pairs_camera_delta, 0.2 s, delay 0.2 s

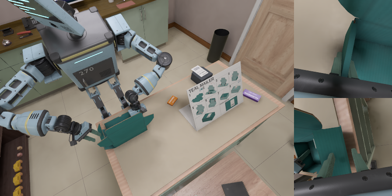R -307 237 881, 61 50 62, -73 66 18, 43. L -31 165 999, 32 84 44, -87 45 -22, 9. Base. Camera 917, -10 -60 -79

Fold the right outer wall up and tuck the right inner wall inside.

R: position x=+41 y=-17 z=+11 rotation rx=+0.3 ry=-0.1 rz=-0.3 grip=+9 | L: position x=+4 y=+13 z=+14 rotation rx=-1.7 ry=+0.7 rz=-0.6 grip=-9 | base forward=+0 left=+0 turn_left=+0.0
